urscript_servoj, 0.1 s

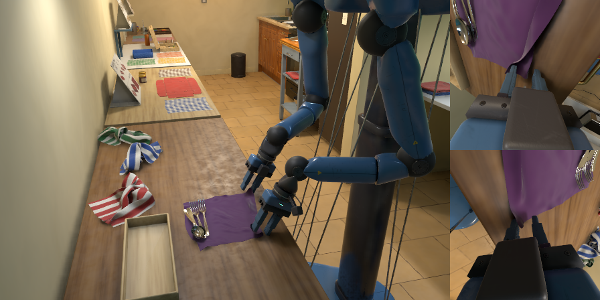R joints -41 -27 115 -20 -68 -45, 327 -95 825, 47 0 -88, 88 0 47, 30. L joints -22 -28 116 -11 -62 -65, 350 149 824, 47 0 -88, -88 0 -47, 35. Torso joints 744. Base. Camera 647 1065 1540, -18 -89 -42, -98 21 -2
servoj([-0.7087, -0.4683, 2.0116, -0.3437, -1.1784, -0.7831]) # right
rq_move(174) # right
servoj([-0.3793, -0.4931, 2.0218, -0.1950, -1.0740, -1.1400]) # left
rq_move(161) # left
set_torso([0.744])
set_base([0.000, 0.000, 0.0000])

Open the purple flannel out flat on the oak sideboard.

servoj([-0.7271, -0.4813, 2.0220, -0.3508, -1.1819, -0.7636]) # right
servoj([-0.3894, -0.5066, 2.0331, -0.1985, -1.0857, -1.1310]) # left
rq_move(160) # left
set_base([0.000, 0.000, 0.0004])
